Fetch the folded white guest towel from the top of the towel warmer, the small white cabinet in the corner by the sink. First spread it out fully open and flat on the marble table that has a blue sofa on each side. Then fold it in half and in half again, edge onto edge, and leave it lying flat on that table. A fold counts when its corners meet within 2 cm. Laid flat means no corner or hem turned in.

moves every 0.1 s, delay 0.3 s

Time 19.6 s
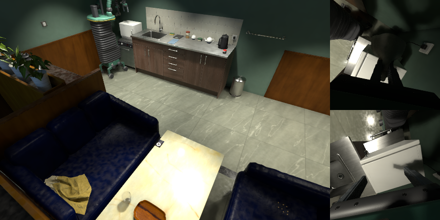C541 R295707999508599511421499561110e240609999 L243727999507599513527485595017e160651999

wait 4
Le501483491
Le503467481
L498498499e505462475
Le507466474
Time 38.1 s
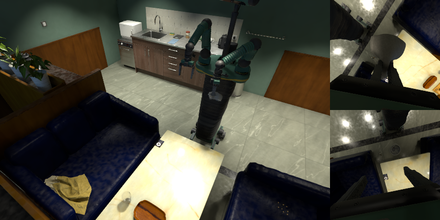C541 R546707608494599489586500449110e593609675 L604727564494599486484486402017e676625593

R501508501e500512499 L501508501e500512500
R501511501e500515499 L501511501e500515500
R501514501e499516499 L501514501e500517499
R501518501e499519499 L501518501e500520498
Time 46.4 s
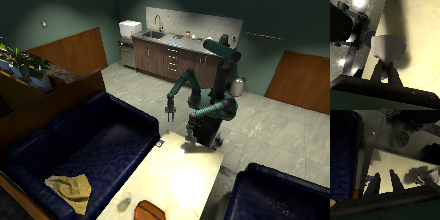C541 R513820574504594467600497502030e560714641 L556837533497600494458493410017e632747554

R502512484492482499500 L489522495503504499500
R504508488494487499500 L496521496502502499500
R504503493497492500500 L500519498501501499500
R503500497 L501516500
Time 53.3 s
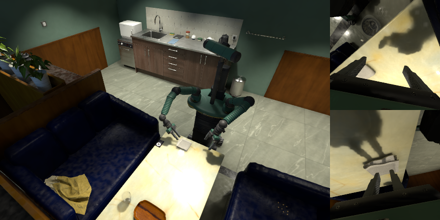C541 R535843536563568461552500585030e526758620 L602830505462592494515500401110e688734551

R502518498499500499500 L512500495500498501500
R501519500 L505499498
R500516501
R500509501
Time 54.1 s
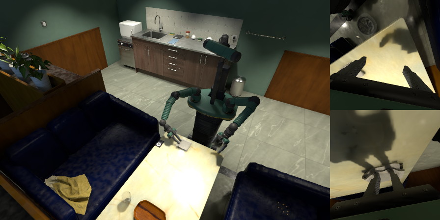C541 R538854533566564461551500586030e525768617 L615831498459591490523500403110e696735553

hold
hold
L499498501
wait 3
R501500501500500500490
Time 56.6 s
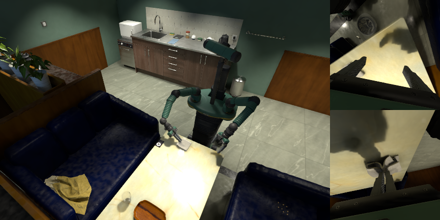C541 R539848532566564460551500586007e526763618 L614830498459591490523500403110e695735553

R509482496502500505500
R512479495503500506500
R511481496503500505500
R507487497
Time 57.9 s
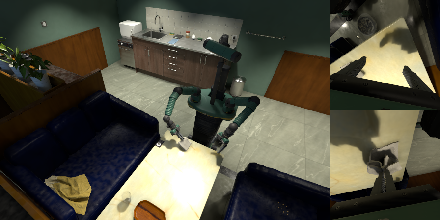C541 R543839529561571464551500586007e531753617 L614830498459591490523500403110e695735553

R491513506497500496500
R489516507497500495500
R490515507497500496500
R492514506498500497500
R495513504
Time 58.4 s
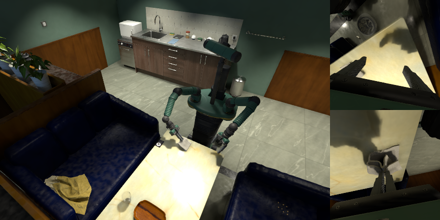C541 R541843531563567462551500586007e528759618 L615830498459591490523500403110e695735553

R497513503
R498512503
R499507502
hold
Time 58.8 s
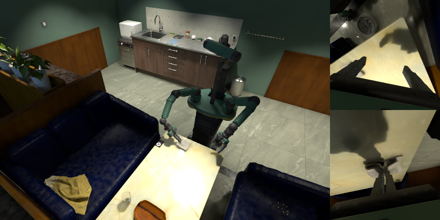C541 R538849532566564461551500586007e525764618 L614830498459591490523500403110e695735553

hold
hold
R501498501500500500527
hold
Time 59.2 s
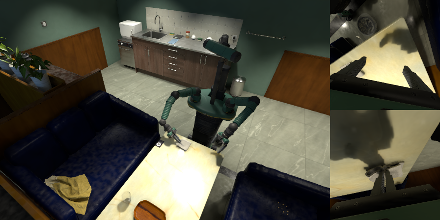C541 R537853533566564461551500586007e525767618 L614830498459591490523500403110e695735553

R500498501
hold
hold
hold
hold
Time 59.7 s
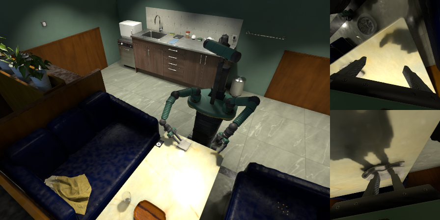C541 R537852533566564461551500586034e525767618 L614830498459591490523500403110e695735553

R501497500
R500495501
R500493501
R499490502
R499488502
R498489502
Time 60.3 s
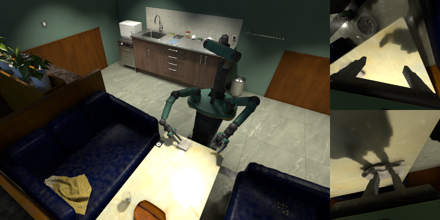C541 R537851533566564461551500586034e525766618 L614830498459591490523500403110e695735553

hold
hold
hold
hold
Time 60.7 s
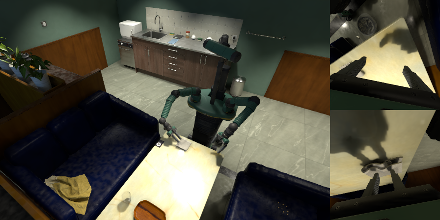C541 R537848533566564461551500586034e525764619 L614830498459591490523500403110e695735553

R501500497500500500493
R500503493
R500506492
R500507494
R500510498
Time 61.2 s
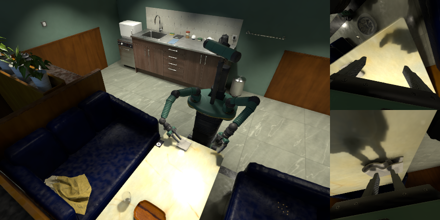C541 R537848532566564461551500586028e525764619 L614830498459591490523500403110e695735553

R500511500
R500507501
hold
hold
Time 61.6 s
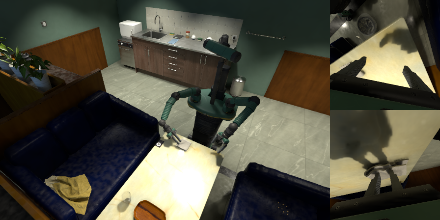C541 R536853530566564461551500586027e526770616 L614830498459591490523500403110e695735553

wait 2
R500499501500500500490
R500499501500500500490
R500500501500500500490
R501500501500500500491
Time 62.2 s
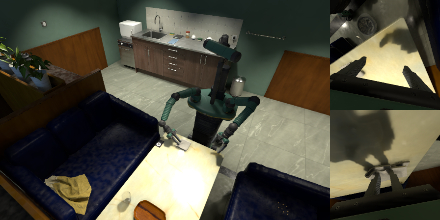C541 R536854530566564461551500586027e525771616 L614830498459591490523500403110e695735553

R501499501500500501494
hold
R500499501500500500500
hold
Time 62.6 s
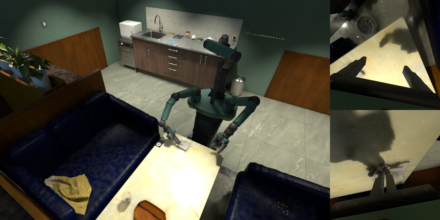C541 R536854530566564461551500586007e525771616 L614830498459591490523500403110e695735553

hold
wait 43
R502494500
R502489500
R503485500
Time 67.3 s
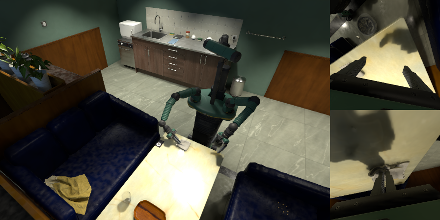C541 R536854530566564461551500586007e525771616 L614830498459591490523500403110e695735553

R503486500
R502490500
hold
hold
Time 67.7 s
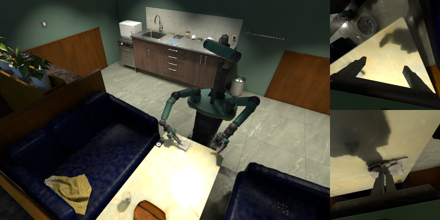C541 R537850530566564461551500586007e526768616 L614830498459591490523500403110e695735553

hold
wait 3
R499502502
R499506503
R498508504
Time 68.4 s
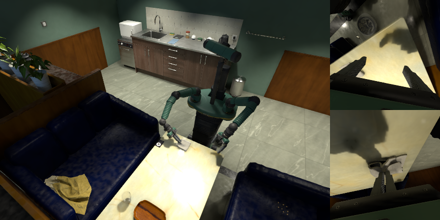C541 R537848530566564461551500586007e526766616 L614830498459591490523500403110e695735553

R498507504
R499504503
Re503501495
hold
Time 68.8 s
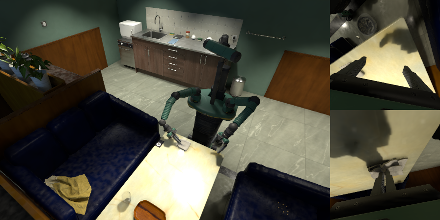C541 R537852531566564461551500586007e525768617 L614830498459591490523500403110e695735553

hold
hold
hold
R501498501500500500523
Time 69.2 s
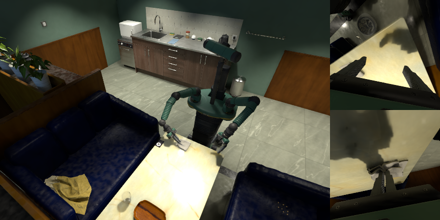C541 R536852531566564461551500586007e526768616 L614830498459591490523500403110e695735553

hold
R500497501
R500496501
R502493503
R504489506
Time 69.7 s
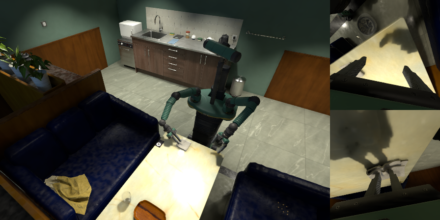C541 R537852531566564461551500586030e526768616 L614830498459591490523500403110e695735553

R504487507
R503487507
R503492505
hold
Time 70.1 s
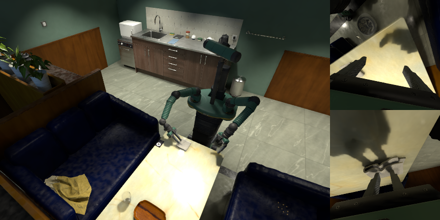C541 R538849532566564461551500586030e526764618 L614830498459591490523500403110e695735553

hold
hold
R502501502500500500491
R505503503
R506504503
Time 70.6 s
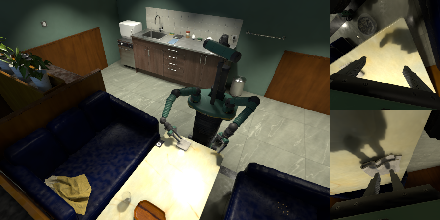C541 R538847533566564461551500586030e526762619 L614830498459591490523500403110e695735553

R506504503
R504507503
R502509502
R501511502
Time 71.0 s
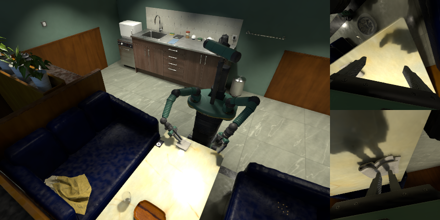C541 R540849534566564461551500586021e526762619 L614830498459591490523500403110e695735553

R500510501
R500506501
hold
hold
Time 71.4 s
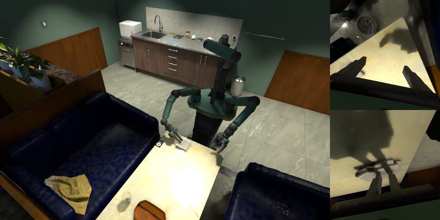C541 R541853535566564461551500586021e525764619 L614830498459591490523500403110e695735553

R500501501500500501490
R500501501500500500490
R500500501500500500491
R500500501500500500494
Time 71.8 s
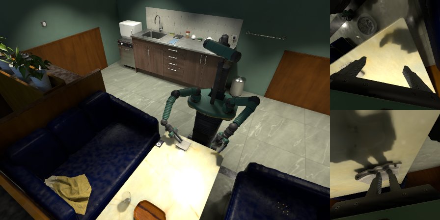C541 R541854535566564461551500586021e525765619 L615830498459591490523500403110e695735553

R500501501500500501495
hold
hold
R501500501501500500500
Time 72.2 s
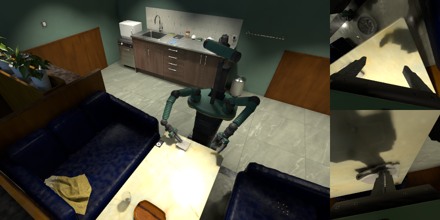C541 R541854535566564460551500586005e525765619 L614830498459591490523500403110e695735553

hold
hold
R501495500
R502489500
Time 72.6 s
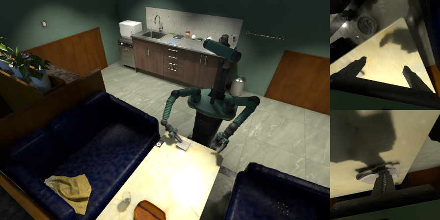C541 R541854535566564460551500586005e525765619 L614830498459591490523500403110e695735553

R503485499
R503485499
R502489500
hold
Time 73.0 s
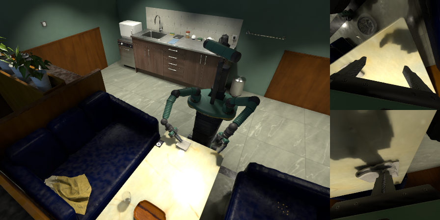C541 R541852534566564461551500586005e525763619 L614831498459591490523500403110e695735553

hold
hold
hold
hold
R510484495502500505500
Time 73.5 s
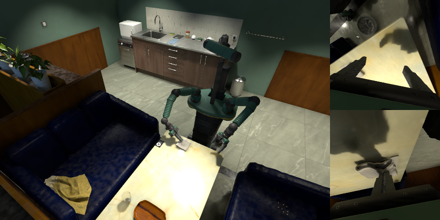C541 R542849534566564461551500586005e526761619 L614830498459591490523500403110e695735553

R520469489505500509500
R528465486508500513500
R531471484508500514500
R532480482509500515500
R533488482509499515500
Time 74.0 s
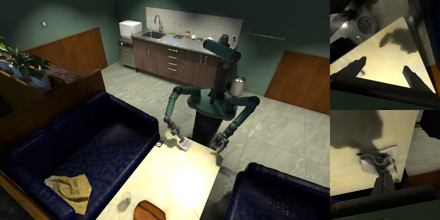C541 R548839530558574465551500586005e534748616 L614830498459591490523500403110e695735553

R533496481509500515500
R533504481509500516500
R532512483509500516500
R530517484508500515500
